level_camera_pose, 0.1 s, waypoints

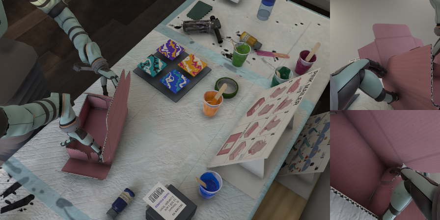R -236 1041 541, -28 95 -16, 91 20 -37, 81, tips -4 -23 94, 21 109 90, 2 112 90. L -144 1005 751, 20 62 -76, -75 60 29, 54, tips 12 -6 104, 18 -73 105, 4 -72 105. Base. Camera 1089, 4 82 57, 100 -5 0
R441760385472595484591520463081t500500500i500500500m500500500 L464751438520562424425560529054t500500500i500500500m500500500 B500500500

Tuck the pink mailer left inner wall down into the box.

R441762385471594484590522463081t504506504i497500500m505498501 L463751436517564425446570547053i500501500
